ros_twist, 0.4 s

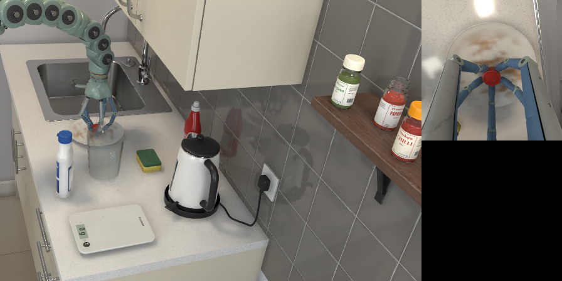R 582 125 35, 0 0 -100, 96 27 0, 34, tips 0 -23 191, 22 -7 191, 14 19 191, -14 19 191, -22 -7 191. Camera 131 -1548 1100, 41 74 -52, 91 -40 15

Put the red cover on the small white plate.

twist: {linear: {x: 0.000, y: 0.000, z: -0.024}, angular: {x: 0.00, y: 0.00, z: 0.00}}
gripper: {position: 0.019}
thumb: {thumb_x: 0.000, thumb_y: 0.000, thumb_z: 0.000}
index: {index_x: 0.000, index_y: 0.000, index_z: 0.000}
middle: {middle_x: 0.000, middle_y: 0.000, middle_z: 0.000}
ring: {ring_x: 0.000, ring_y: 0.000, ring_z: 0.000}
little: {little_x: 0.000, little_y: 0.000, little_z: 0.000}
